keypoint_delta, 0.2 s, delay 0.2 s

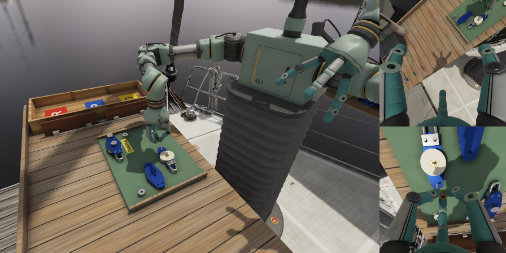R -106 524 665, 0 100 -1, -99 0 11, 9, tips 0 -12 146, 12 6 146, -11 6 145. L 279 209 441, -56 81 -19, -40 -7 91, 142, tips 0 82 147, 71 -41 147, -71 -41 147. Base. Camera 1465, 3 57 82, 100 -5 0

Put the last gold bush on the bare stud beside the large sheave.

R513511511495501502512501498t500510495i485491491m515494492 L500500500 B500500500
